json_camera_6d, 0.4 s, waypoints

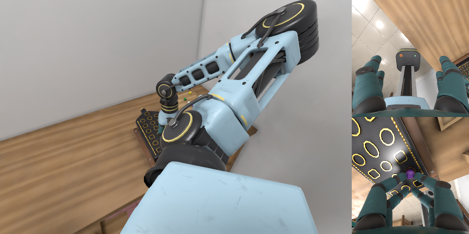R -22 80 608, 0 80 60, 100 0 0, 14, tips 19 -15 131, 19 15 131, -19 10 130, -19 -10 130. L -377 127 179, 0 71 70, 22 -68 70, 112, tips 19 66 131, 19 -66 131, -19 -66 131, -19 66 131. Base. Head -77 44. Camera 564, 0 -71 -70
{"right": {"position": [-0.022, 0.080, 0.608], "rotation": [0.004, -0.598, 0.801, 1.000, 0.003, -0.002], "gripper": 0.014, "thumb": [0.019, -0.015, 0.131], "index": [0.019, 0.015, 0.131], "middle": [-0.019, 0.010, 0.130], "ring": [-0.019, -0.010, 0.130]}, "left": {"position": [-0.377, 0.127, 0.179], "rotation": [-0.976, -0.152, 0.156, 0.218, -0.683, 0.697], "gripper": 0.112, "thumb": [0.019, 0.066, 0.131], "index": [0.019, -0.066, 0.131], "middle": [-0.019, -0.066, 0.131], "ring": [-0.019, 0.066, 0.131]}, "base": [0.000, 0.000, 0.000], "head": [-1.351, 0.775]}

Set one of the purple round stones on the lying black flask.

{"right": {"position": [-0.021, 0.084, 0.612], "rotation": [0.004, -0.598, 0.801, 1.000, 0.003, -0.003], "gripper": 0.018, "thumb": [0.019, -0.018, 0.131], "index": [0.019, 0.019, 0.131], "middle": [-0.019, 0.013, 0.130], "ring": [-0.019, -0.013, 0.130]}, "left": {"position": [-0.377, 0.127, 0.179], "rotation": [-0.976, -0.153, 0.155, 0.218, -0.684, 0.697], "gripper": 0.112, "thumb": [0.019, 0.066, 0.131], "index": [0.019, -0.066, 0.131], "middle": [-0.019, -0.066, 0.131], "ring": [-0.019, 0.066, 0.131]}, "base": [0.000, 0.000, 0.000], "head": [-1.349, 0.776]}
